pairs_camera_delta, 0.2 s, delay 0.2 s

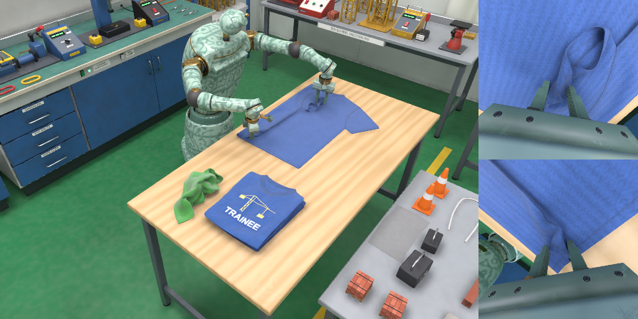R 58 -130 2018, -3 52 85, 15 84 -51, 35. L 453 -325 2239, -3 74 67, -90 -32 31, 35. Base. Camera 2033, -1 -76 -65

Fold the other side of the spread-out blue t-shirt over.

R: position x=+2 y=+9 z=-12 rotation rx=-1.2 ry=+0.6 rz=+0.0 | L: position x=+13 y=+4 z=-5 rotation rx=-0.7 ry=+0.3 rz=-1.2 | base forward=+0 left=+0 turn_left=+0.0
